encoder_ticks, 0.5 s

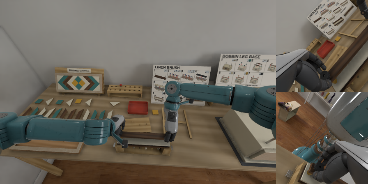R joints 85 25 -103 81 118 -88 -117, 390 -129 924, 0 0 -100, -98 19 0, 28, tips 15 25 125, 22 69 125, 4 67 124. L joints 64 41 -90 130 22 -85 83, 391 106 925, 0 0 -100, -99 15 0, 29, tips 16 -24 124, 22 -69 126, 4 -66 125. Torso joints 362. Base. Camera 134 4 1425, 74 4 -67, 5 -100 0
3019,2330,877,2965,3392,1049,715,28,15,25,125,22,69,125,4,67,124,2777,2509,1024,3532,2300,1082,2992,29,16,-24,124,22,-69,126,4,-66,125,362,0,0,2048

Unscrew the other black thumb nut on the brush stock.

3014,2544,871,3178,3372,1435,1227,31,16,24,125,21,69,125,4,70,125,2989,2615,858,3408,2761,1621,2197,31,15,-23,124,22,-70,126,5,-69,125,362,0,0,2048
